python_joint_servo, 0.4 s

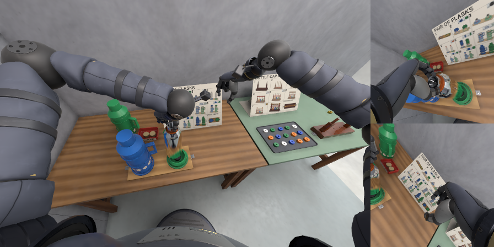R joints 87 45 -73 102 78 -71 21, 574 -129 1156, 0 0 -100, 80 59 0, 27, tips 15 17 124, 15 76 125, 7 43 74, -10 40 66, -21 39 59. L joints 107 23 -106 121 73 -100 134, 458 87 1086, 0 0 -100, -79 -61 0, 31, tips 16 -22 125, 23 -68 125, 6 -69 123, -10 -43 56, -22 -42 51. Torso joints 774. Base. Camera 128 5 1483, 65 5 -76, 7 -100 0
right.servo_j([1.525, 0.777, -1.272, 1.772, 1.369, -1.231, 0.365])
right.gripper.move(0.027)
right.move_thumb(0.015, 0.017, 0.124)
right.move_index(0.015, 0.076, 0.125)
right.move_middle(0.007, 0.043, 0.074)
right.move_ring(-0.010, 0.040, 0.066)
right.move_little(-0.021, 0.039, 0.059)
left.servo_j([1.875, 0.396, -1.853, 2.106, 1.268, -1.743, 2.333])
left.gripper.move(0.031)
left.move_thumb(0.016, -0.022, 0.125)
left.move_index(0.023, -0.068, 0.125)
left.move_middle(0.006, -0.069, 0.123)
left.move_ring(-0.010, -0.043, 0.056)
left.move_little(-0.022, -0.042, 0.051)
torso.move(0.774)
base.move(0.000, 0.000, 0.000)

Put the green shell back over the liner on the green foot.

right.servo_j([1.524, 0.777, -1.272, 1.773, 1.368, -1.231, 0.366])
right.move_little(-0.022, 0.039, 0.058)
left.servo_j([1.848, 0.361, -1.861, 2.122, 1.248, -1.744, 2.372])
left.gripper.move(0.016)
left.move_thumb(0.017, -0.055, 0.113)
left.move_index(0.021, -0.051, 0.119)
left.move_middle(0.006, -0.054, 0.117)
left.move_ring(-0.010, -0.044, 0.056)
